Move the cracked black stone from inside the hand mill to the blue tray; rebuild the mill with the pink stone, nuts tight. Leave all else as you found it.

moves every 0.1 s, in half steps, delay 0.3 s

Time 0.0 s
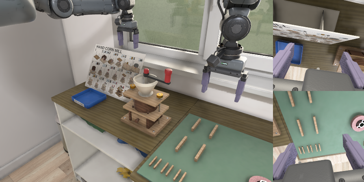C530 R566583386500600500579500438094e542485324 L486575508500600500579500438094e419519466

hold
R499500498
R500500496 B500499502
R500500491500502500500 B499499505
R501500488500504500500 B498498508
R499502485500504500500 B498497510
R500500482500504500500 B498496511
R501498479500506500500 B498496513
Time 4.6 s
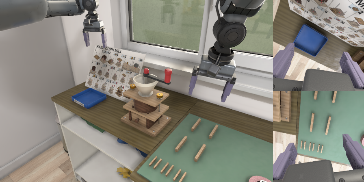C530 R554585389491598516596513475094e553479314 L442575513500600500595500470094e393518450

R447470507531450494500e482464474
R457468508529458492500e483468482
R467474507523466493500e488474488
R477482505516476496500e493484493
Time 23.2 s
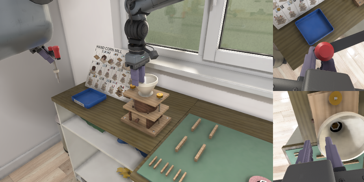C530 R499592428500600500561499579028e551497383 L392583482557582507512500401015e293501439

R500500500500500500472
R500500500
hold
hold
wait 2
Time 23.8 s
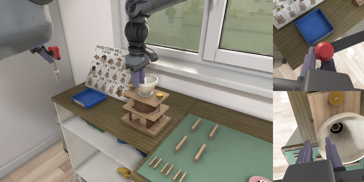C530 R499593428500600501561499579028e551497384 L392584482557582507512500401015e293501439

hold
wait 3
R500484500e503482499
R503468499e503466499 Le500498500
R512454486e512470479
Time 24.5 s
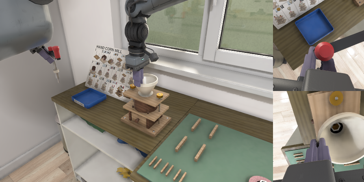C530 R499593427500600500561499579005e551497384 L392584482557582507512500401015e293501439

R525452472e521480454
R544470447
R560486430
R567498421
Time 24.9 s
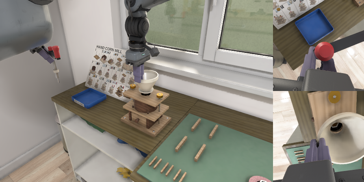C530 R500587426500600501561499579005e552492382 L392583482557582507512500401015e293501439

R568500419
R567504421
R566510422
R567520425
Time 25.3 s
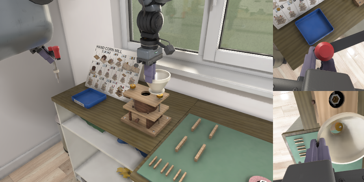C530 R512583412500600501561499579005e558492361 L392584482557582507512500401015e293501439

R564530426
R561540429
R560550430
R559554432e471508424
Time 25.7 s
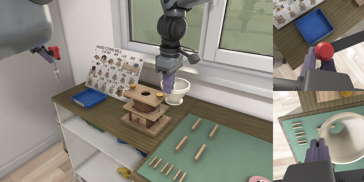C530 R527585395500600500561500579005e558494333 L392583482557582507512500401015e293501439

R558556434
R557556435
R557556435
R557556435
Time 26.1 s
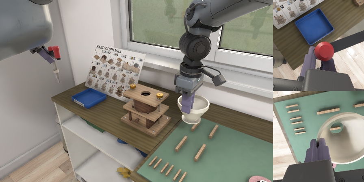C530 R540596379500600500561500579005e553495314 L392584482557582507512500401015e293501439

R553554438e486500476
R543548451e493502487
R531546465e504498509
R522548478e515496527
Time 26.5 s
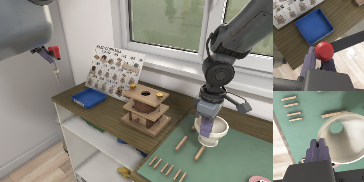C530 R553608365500600500561500579005e549495305 L392583482557582507512500401015e293501439

R514548487e519496536
R507542492e520500539
R502532497e515500534
R500522500
